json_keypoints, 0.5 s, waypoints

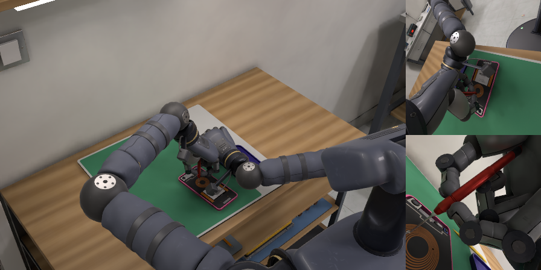R 681 37 835, 77 -5 -64, 62 31 72, 0, tips 35 65 102, 21 42 64, 5 40 64, -10 38 59, -22 38 55. L 558 107 844, 13 18 -98, 24 95 21, 0, tips 18 -36 106, 19 -57 108, 6 -45 63, -10 -43 56, -22 -42 51. Base. Camera -283 470 1796, 69 -31 -66, -39 -92 2
{"right": {"points": [588.5, 42.1, 911.5, 674.7, 33.5, 827.9, 687.1, 39.7, 842.4], "thumb": [34.8, 65.1, 101.9], "index": [20.7, 41.7, 63.9], "middle": [5.4, 40.0, 64.2], "ring": [-9.9, 38.0, 59.0], "little": [-22.1, 37.8, 54.8]}, "left": {"points": [541.9, 85.5, 961.4, 560.0, 116.2, 846.4, 555.2, 97.3, 842.3], "thumb": [17.6, -36.2, 106.4], "index": [19.1, -57.0, 107.9], "middle": [5.9, -45.4, 63.3], "ring": [-9.8, -43.1, 56.0], "little": [-21.9, -41.6, 50.7]}, "base": [0.0, 0.0, 0.000]}

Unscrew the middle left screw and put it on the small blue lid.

{"right": {"points": [588.7, 42.1, 911.4, 675.0, 33.5, 827.8, 687.3, 39.6, 842.2], "thumb": [34.3, 65.5, 101.7], "index": [20.6, 41.7, 64.5], "middle": [5.4, 39.7, 64.3], "ring": [-9.9, 38.0, 58.9], "little": [-21.8, 37.4, 55.0]}, "left": {"points": [543.3, 85.0, 960.2, 559.4, 116.8, 845.2, 555.7, 97.6, 841.1], "thumb": [18.0, -45.0, 101.5], "index": [19.7, -51.2, 105.2], "middle": [6.0, -45.3, 63.1], "ring": [-10.0, -42.5, 55.7], "little": [-21.6, -41.7, 50.6]}}
